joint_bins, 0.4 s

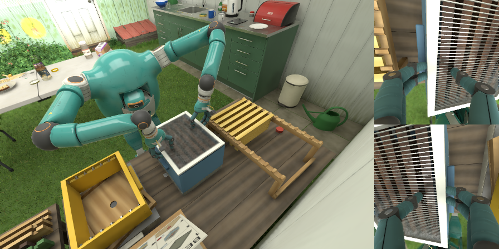R joints 104 52 -75 103 -85 75 -15, 481 -39 905, 1 21 -98, -4 -98 -21, 44, tips 0 -36 146, 12 25 145, -12 25 145. L joints 130 77 -117 116 -66 53 -40, 446 193 904, -1 -23 -97, -2 -97 23, 45, tips 0 36 145, 12 -25 145, -12 -25 145. Torso joints 427. Base. Camera 949 -186 1528, -61 37 -70, 58 81 -8

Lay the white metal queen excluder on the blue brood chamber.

128 128 128 128 128 128 128 91 128 128 128 128 134 130 128 135 130 131 127 124 128 130 126 127 90 128 128 128 128 122 129 128 122 129 128 128 128 128
